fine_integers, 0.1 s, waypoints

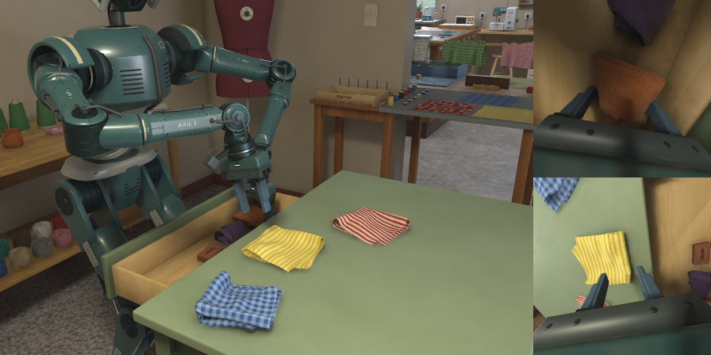R 543 -114 892, 25 2 -97, -97 1 -25, 50. L 325 197 689, -8 0 -100, -100 1 8, 90. Base. Camera 1148 -985 1362, -51 78 -35, 84 55 -2
54257,-11418,89198,-20711,20887,-2435,5006,32521,19662,68901,21717,-21868,-910,8979,0,0,0

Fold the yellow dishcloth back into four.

54248,-11377,89266,-20757,20938,-2324,5006,32722,19662,70701,21771,-21883,-834,8979,28,-32,-6
